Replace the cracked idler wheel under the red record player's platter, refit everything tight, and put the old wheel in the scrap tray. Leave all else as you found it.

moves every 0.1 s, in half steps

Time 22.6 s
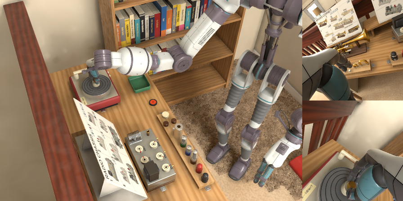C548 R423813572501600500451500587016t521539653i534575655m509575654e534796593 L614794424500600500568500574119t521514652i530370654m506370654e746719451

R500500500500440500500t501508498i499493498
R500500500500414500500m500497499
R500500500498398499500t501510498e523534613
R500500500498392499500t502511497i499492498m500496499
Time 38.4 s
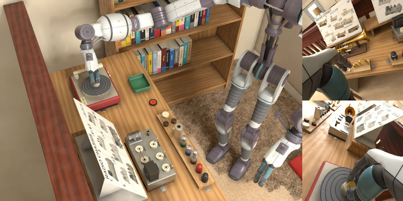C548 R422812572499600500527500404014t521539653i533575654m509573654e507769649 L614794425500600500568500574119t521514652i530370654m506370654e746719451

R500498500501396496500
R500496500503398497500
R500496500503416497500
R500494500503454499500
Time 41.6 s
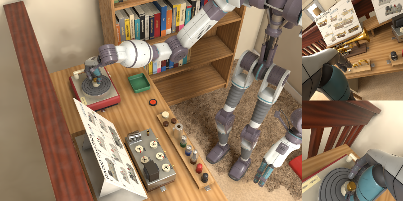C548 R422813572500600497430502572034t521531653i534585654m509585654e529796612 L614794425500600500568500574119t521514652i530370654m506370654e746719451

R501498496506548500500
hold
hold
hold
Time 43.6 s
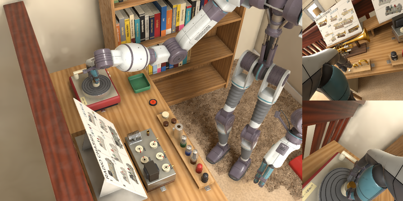C548 R422813572500600500447500585015t522539653i534575654m509574654e527794607 L614794424500600500568500574119t521514652i530370654m506370654e746719451

R499500502500428500500t500510498i499495499m500494498
R499500502500406500500t500511497i499494499m500494498e519522614
R499500502498396499500t500513497m500494498
R499502502498392499500t501515496i499494498m500493497
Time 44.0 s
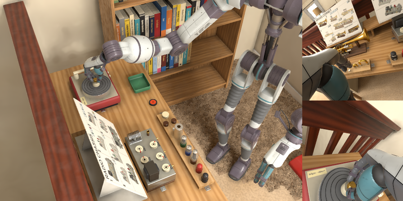C548 R423813572501600501406500534014t522539653i534574654m509574654e530798628 L614794425500600500568500574119t521514652i530370654m506370654e746719451

R497502501498392499500
R498502499498392499500
R498502499496392499500
R498502499497392497500
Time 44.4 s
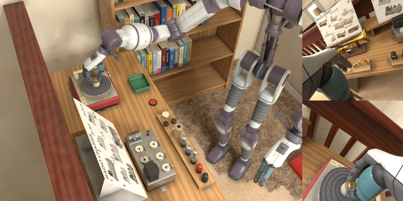C548 R423812572500600502406501466014t522539653i534573654m509574654e529792651 L614794425500600500568500574119t521514652i530370654m506370654e746719451

R497502501497396497500
R498502499497400497500
R498502499497402497500e454448512
R498502499497402497500
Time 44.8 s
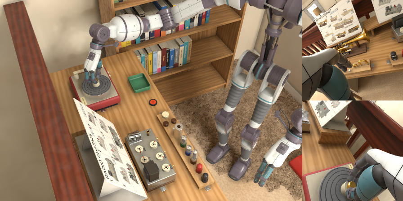C548 R423812572499600502453501412014t522539653i534573654m509573654e520780660 L614794425500600500568500574119t521514652i530370654m506370654e746719451

R498502499497402495500
R498502499499400496500
R498500499499398496500
R498500499499398496500
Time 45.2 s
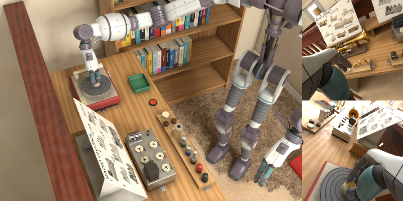C548 R422812572499600500532500405014t522539653i534573654m509573654e507769650 L614794425500600500568500574119t521514652i530370654m506370654e746719451

R498500499501398496500
R500500500503396499500
R500498500503408499500t499515495
R500498500503446497500
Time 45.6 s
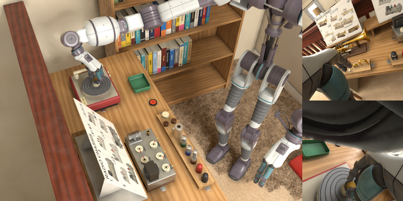C548 R422812571500600498584499446014t522539653i534574654m509573654e496757631 L614794424500600500568500574119t521514652i530370654m506370654e746719451

R500498500
R500498500
hold
Rt500509498i499496499m500496499
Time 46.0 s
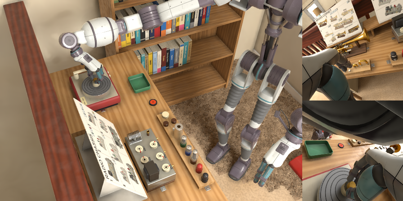C548 R422812571501600499586499448014t522540653i534574654m509574654e495755628 L614793425500600500568500574119t521514652i530370654m506370654e746719451

Rt500502500i500499500m500499500
R500500500500502500500t500499500i500501500m500500499
R500500500500506500500m500501500
R500500500500514500500t500500499i500501500
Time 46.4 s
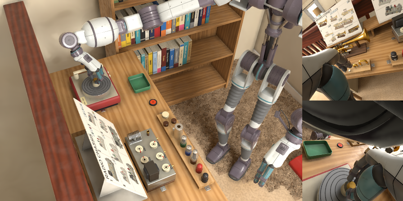C548 R422812571501600500584499446018t522537653i534575654m509575654e495755628 L614794424500600500568500574119t521514652i530370654m506370654e746719451

R500500500500532500500t500499500i500501500m500501500
R500502500500554500500t500497500i500504500m500504500
R501502503499578502500t500493500i499509500m500509500
R501502503499596502500t500492500
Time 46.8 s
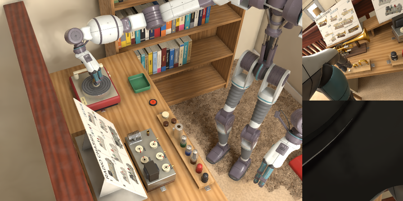C548 R422812571500600501552501415030t522532653i534582654m509582655e500761638 L614794424500600500568500574119t521514652i530370654m506370654e746719451

R501502503497606501500t500496500m500505500e568568601
R499500502495606503500t499500500
R501500498495604503500t500501500e574566569
R501500498497602503500t500501500e577576534
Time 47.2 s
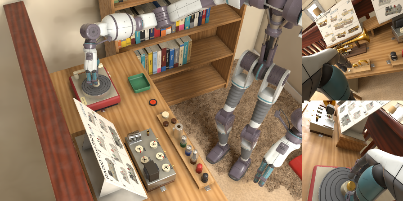C548 R422812572501600501488501401034t521530653i533585655m509585655e513774656 L614793425500600500568500574119t521514652i530370654m506370654e746719451

R503502499497600503500
R502502501499598504500e562562504
R500498500499598504500
R501500498499600502500
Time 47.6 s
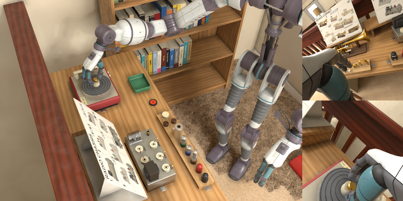C548 R422812572502600499420501440034t521531653i533585655m509585655e526787656 L614793425500600500568500574119t521514652i530370654m506370654e746719451

R501502498501602503500e539556433
R501500498503604503500
R501500498503606503500
R501500498503608503500
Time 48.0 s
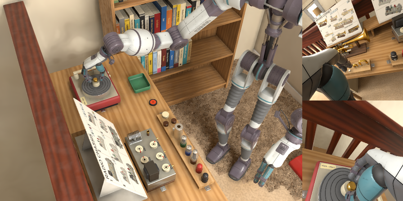C548 R422813572501600498401501511034t521531653i533585655m509585655e532797640 L614794424500600500568500574119t521514652i530370654m506370654e746719451

R501500498504608501500
R501500498504606499500e484492377
R501498496504606499500
R501500498506604500500
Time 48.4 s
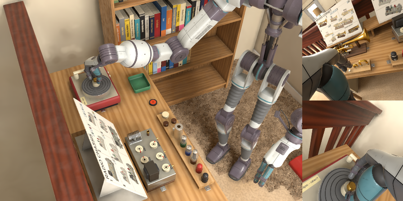C548 R422813572500600497429502571034t521531653i533585655m509585655e531797615 L614793424500600500568500574119t521514652i530370654m506370654e746719451

R501500496506572500500
R501500496504530499500
R502500501
hold
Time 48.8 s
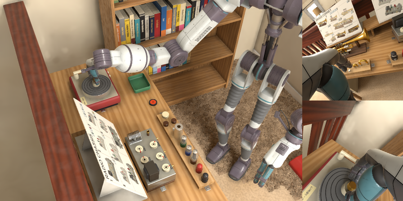C548 R422813572500600499455501589034t521531653i533585655m509585655e528794603 L614794424500600500568500574119t521514652i530370654m506370654e746719451

hold
hold
Rt500503500i500497500m500497500
Rt500505500i500495500m500495500
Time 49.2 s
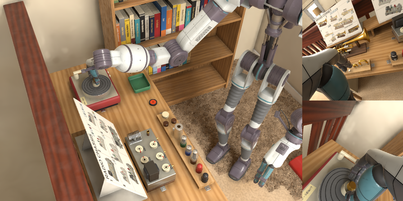C548 R422813572500600500455501589031t522532653i533583655m509583655e528794603 L614794424500600500568500574119t521514652i530370654m506370654e746719451

Ri500495500m500495500
Rt500504500i500495500m500495500
Rt500504500i500495500m500495500
Rt500504500i500495500m500495500
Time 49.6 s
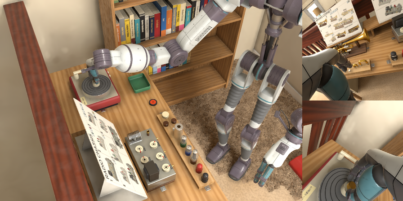C548 R422813572500600500455501589020t522537653i533577655m509576655e528794603 L614794425500600500568500574119t521514652i530370654m506370654e746719451

Rt500499500i500495500m500495500
Ri500495500m500495500
Rt500505499i500498499m500498499
Rt501513497i499497498m499497497
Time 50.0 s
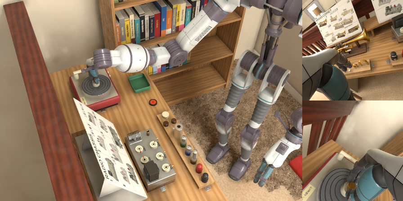C548 R422813572500600499455501589017t522537653i534574655m509574655e528794603 L614794425500600500568500574119t521514652i530370654m506370654e746719451

Rt501518495i499495497m499495496
Ri499494498
R500498500500494500500m500494498
R499498502500472500500i499493498
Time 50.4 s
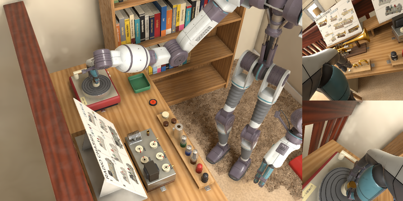C548 R423813572501600500451501587015t521540653i534575654m509574654e528794604 L614794424500600500568500574119t521514652i530370654m506370654e746719451

R499500502500446500500m500493498e511520567
R499500502500418500500t502514496
R499500502500400500500
R497500501498394499500
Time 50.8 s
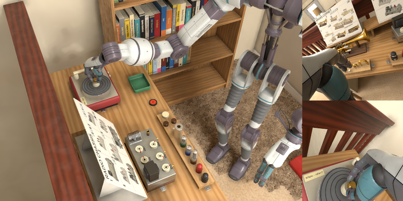C548 R423813572501600501415500552014t522539653i534574654m509574654e531798622 L614794425500600500568500574119t521514652i530370654m506370654e746719451

R497500501498392499500e506496626
R498500499498392499500
R498500499496392499500
R498500499494392498500
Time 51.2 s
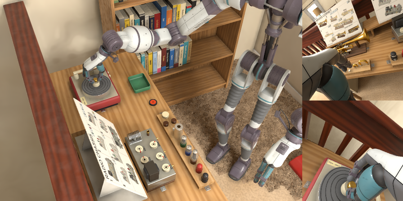C548 R423812572501600502405501468014t522539653i534574654m509573654e530795646 L614793425500600500568500574119t521514652i530370654m506370654e746719451

R498500499494394498500
R498500499496398499500
R498500499496400499500e454444529
R498500499497402497500
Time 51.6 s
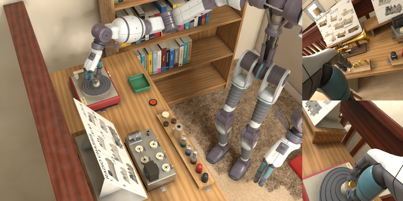C548 R422812572499600501451501413014t522539653i534574654m509573654e522783659 L614793425500600500568500574119t521514652i530370654m506370654e746719451

R499500497497402497500
R499500497499398496500e436448453
R498498499499396496500
R499498497499394496500
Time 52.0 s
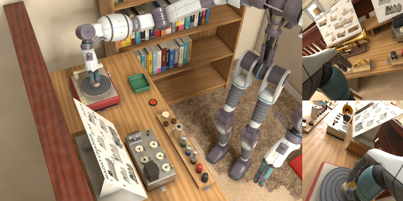C548 R422812572499600500523500403014t523539653i534574654m509573654e510772651 L614794425500600500568500574119t521514652i530370654m506370654e746719451

R499496497501396498500
R500496500501396498500t499514496m500495498
R500496500503396497500
R500494500503428497500
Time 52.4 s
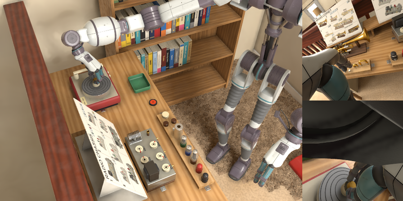C548 R422812571500600499582500443014t522539653i534574654m509573654e497758632 L614794425500600500568500574119t521514652i530370654m506370654e746719451

R500494500503468497500
hold
hold
Rt499512497i499494498m500495498
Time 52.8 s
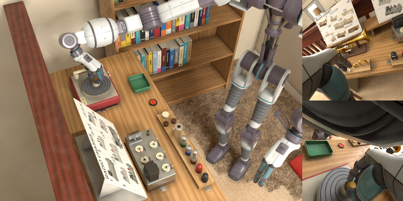C548 R422812571501600500586499448014t522539653i534574654m509574654e495755627 L614793425500600500568500574119t521514652i530370654m506370654e746719451

R500498500500502500500t500505499i499498499m500498499e498494506
R500498500500506500500t501500500i500501500m500499500e499492515
R500496500500512500500t500499500m500501500e502496520
R502498501500528500500
